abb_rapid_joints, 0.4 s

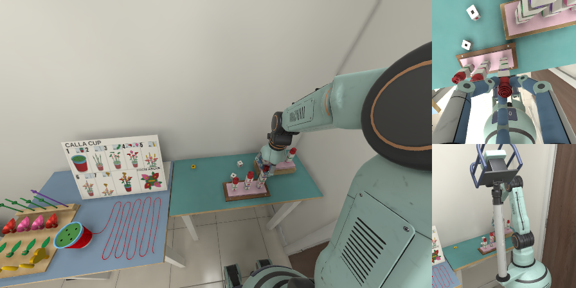R joints 10 10 118 2 44 121, 384 -71 988, 0 0 -100, -67 -74 0, 21, tips 0 -17 145, 15 10 145, -19 7 146. Torso joints 272. Base. Camera 53 199 1523, 69 -9 -72, -13 -99 0
MoveAbsJ [10.3,9.8,118.3,2.0,44.1,120.8], vmax, fine, tool0;
g_MoveTo 20.7;
Set_thumb [0.0,-16.6,145.4];
Set_index [15.2,10.4,144.6];
Set_middle [-18.5,7.4,145.8];
Set_torso [272.0];
Set_base [0.0,0.0,0.0];

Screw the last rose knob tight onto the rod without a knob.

MoveAbsJ [10.2,9.7,118.4,1.9,44.2,117.9], vmax, fine, tool0;
g_MoveTo 25.7;
Set_thumb [0.0,-18.9,145.5];
Set_index [18.6,9.9,144.7];
Set_middle [-17.9,10.6,145.4];
Set_base [0.0,0.2,0.0];
